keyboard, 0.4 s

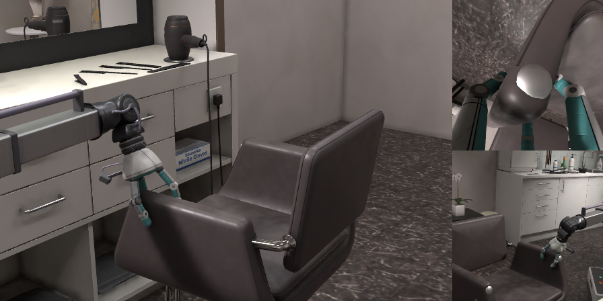R -165 610 1481, 34 91 -22, 53 0 85, 70, tips 0 -46 154, 36 20 152, -36 20 152. Camera 1271, 0 30 95, 100 1 0

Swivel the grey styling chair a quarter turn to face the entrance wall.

> x54 thumb 0 13 -5 index -21 -12 -8 middle 21 -12 -8
